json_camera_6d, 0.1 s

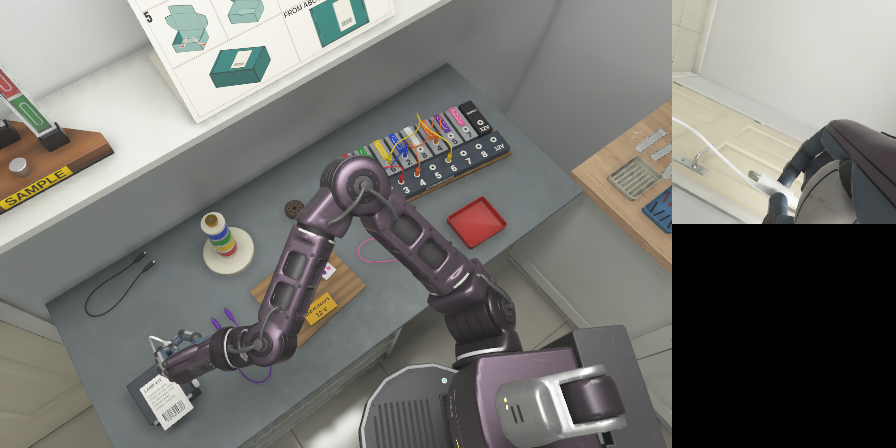R -278 199 804, -74 -32 59, -58 75 -33, 1, tips 15 28 90, 16 45 92, 6 38 53, -9 36 47, -19 36 43. Base. Camera 1261, -2 -42 -91
{"arm": {"position": [-0.278, 0.199, 0.804], "rotation": [0.334, 0.588, 0.737, -0.578, 0.745, -0.332], "gripper": 0.001, "thumb": [0.015, 0.028, 0.090], "index": [0.016, 0.045, 0.092], "middle": [0.006, 0.038, 0.053], "ring": [-0.009, 0.036, 0.047], "little": [-0.019, 0.036, 0.043]}, "base": [0.000, 0.000, 0.000]}

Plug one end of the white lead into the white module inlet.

{"arm": {"position": [-0.279, 0.200, 0.805], "rotation": [0.330, 0.577, 0.747, -0.558, 0.758, -0.339], "gripper": 0.000, "thumb": [0.018, 0.052, 0.074], "index": [0.022, 0.022, 0.071], "middle": [0.006, 0.038, 0.053], "ring": [-0.009, 0.036, 0.048], "little": [-0.018, 0.036, 0.043]}, "base": [0.000, 0.000, 0.000]}
